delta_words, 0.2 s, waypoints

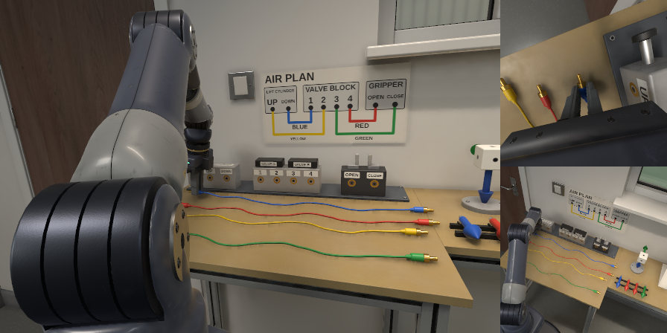R -179 290 864, -14 98 11, 36 -6 93, 13. Camera 318, -2 25 97, 100 6 0

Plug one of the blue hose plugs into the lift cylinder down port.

R right 3 up 10 tipnear 1 cw 10 close 13
